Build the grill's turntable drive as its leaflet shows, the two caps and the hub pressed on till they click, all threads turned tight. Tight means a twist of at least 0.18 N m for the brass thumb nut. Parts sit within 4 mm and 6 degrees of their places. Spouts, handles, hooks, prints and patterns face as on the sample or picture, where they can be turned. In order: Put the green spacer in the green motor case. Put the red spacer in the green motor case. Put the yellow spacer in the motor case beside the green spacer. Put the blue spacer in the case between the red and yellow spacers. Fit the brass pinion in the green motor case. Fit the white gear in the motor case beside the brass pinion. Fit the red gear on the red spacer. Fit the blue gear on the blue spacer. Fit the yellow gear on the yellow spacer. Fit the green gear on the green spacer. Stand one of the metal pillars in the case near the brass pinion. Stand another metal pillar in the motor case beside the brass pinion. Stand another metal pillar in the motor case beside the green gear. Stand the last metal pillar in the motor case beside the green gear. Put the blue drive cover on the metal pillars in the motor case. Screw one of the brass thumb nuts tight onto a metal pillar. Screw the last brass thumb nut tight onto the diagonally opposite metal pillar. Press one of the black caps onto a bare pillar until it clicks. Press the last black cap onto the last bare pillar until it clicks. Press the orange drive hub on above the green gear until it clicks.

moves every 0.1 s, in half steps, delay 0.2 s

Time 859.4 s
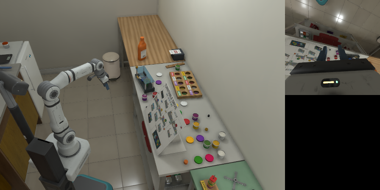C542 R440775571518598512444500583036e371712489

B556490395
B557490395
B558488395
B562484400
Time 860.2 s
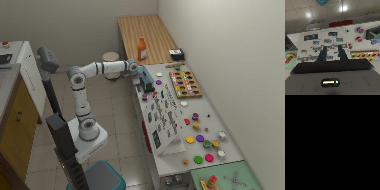C542 R501775564521598502489500599036e400712524

B554485429
B551485428
B551480438
B547480439
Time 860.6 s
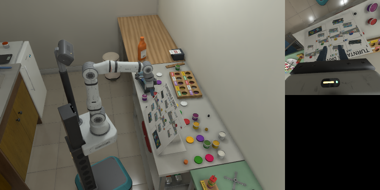C542 R525775555521598498511500599036e419712537

R507504497 B541482439
B538480446
B533477457
B527478460
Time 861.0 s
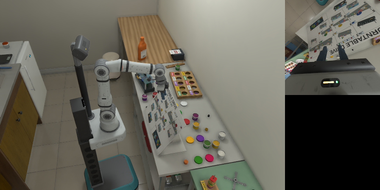C542 R545774545521598494528500596036e439712546

B521478465
B519475479
R504502498 B514474486
B509474492
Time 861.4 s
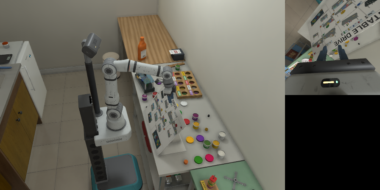C542 R557774536520598492539500592036e452712549

B504474500
R494496503
hold
hold
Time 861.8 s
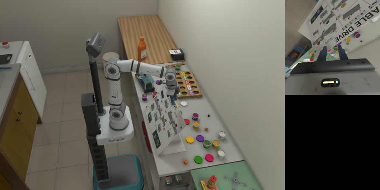C542 R561775533519598491542500591036e457712550

hold
hold
R502500500 B500500500
R514506503500498500500
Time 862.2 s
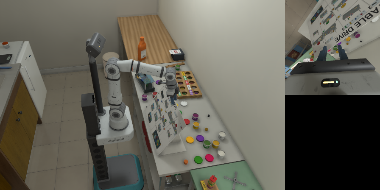C542 R561775533519598491542500591036e457712550

R535512507500494500500
R565526510500488500500
R588538515500484500500
R602550519500480498500
